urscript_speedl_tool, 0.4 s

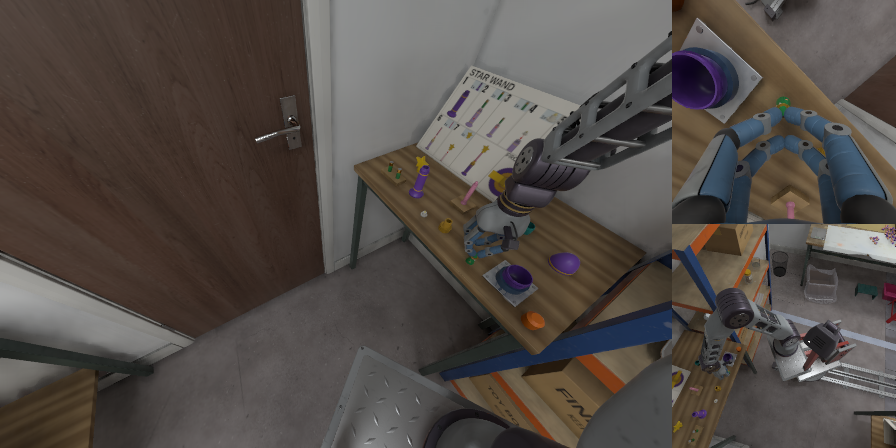R 359 484 311, 1 100 0, -96 1 28, 1, tips 18 -9 146, 18 8 147, -18 6 146, -18 -6 146. Base. Head 26 52. Camera 1327, 0 78 62, 100 0 0

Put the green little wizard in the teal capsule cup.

speedl(in_tool([-0.020, -0.022, -0.055, 0.00, 0.00, 0.00]), a=5)
rq_move(255)
set_thumb([0.000, -0.004, 0.003])
set_index([0.000, 0.000, 0.000])
set_middle([0.000, 0.000, 0.000])
set_ring([0.000, 0.000, 0.000])
set_base([0.000, 0.000, 0.000])
set_head([0.00, 0.00])
